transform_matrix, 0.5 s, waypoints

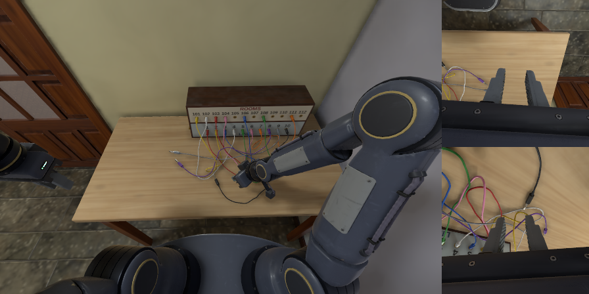R 395 -68 136, 36 35 -87, -68 73 1, 28. L 237 388 382, 10 -1 -99, 4 100 0, 29. Base. Head 0 52. Camera 46 1 773, 61 0 -79, 0 -100 0
right matrix: -0.634 -0.684 0.360 0.395 -0.589 0.729 0.349 -0.068 -0.501 0.009 -0.865 0.136; gripper: 0.028
left matrix: -0.994 0.044 0.103 0.237 0.044 0.999 -0.007 0.388 -0.103 -0.002 -0.995 0.382; gripper: 0.029
base: 0.000 0.000 0.000
head: 0.001 0.909

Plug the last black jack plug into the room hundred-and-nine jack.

right matrix: -0.789 -0.407 0.460 0.406 -0.351 0.913 0.205 0.008 -0.504 0.000 -0.864 0.105
left matrix: -0.994 0.045 0.103 0.237 0.044 0.999 -0.008 0.388 -0.103 -0.003 -0.995 0.382
